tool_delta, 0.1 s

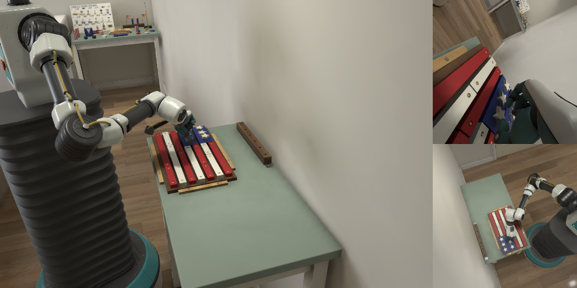R -126 617 1155, 38 90 23, -32 -10 94, 12, tips 17 28 106, 18 66 108, 6 44 73, -10 40 65, -21 39 59. Base. Camera 663, -2 49 87, 100 4 0

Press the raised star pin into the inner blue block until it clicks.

R494501490494515506501t500500500i499500500m500500500r500500501l500500501 B500500500
